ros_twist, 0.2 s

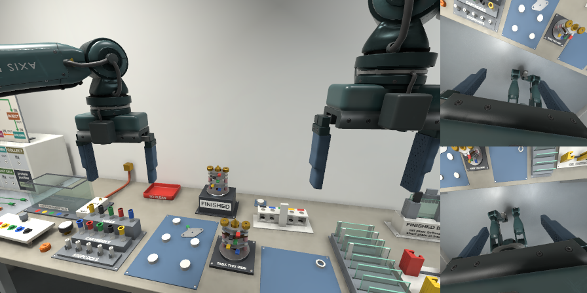R 381 -167 407, 0 0 -100, 0 -100 0, 110. L 477 222 355, 0 0 -100, 0 -100 0, 110. Base. Head 4 18. Camera 122 6 535, 95 6 -31, 7 -100 0

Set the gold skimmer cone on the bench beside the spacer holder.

right_twist: {linear: {x: 0.000, y: 0.000, z: 0.000}, angular: {x: 0.00, y: 0.00, z: 0.00}}
right_gripper: {position: 0.110}
left_twist: {linear: {x: 0.000, y: 0.000, z: 0.000}, angular: {x: 0.00, y: 0.00, z: 0.00}}
left_gripper: {position: 0.110}
cmd_vel: {linear: {x: 0.097, y: 0.137}, angular: {z: -0.22}}
head: {pan: 0.00, tilt: 0.00}
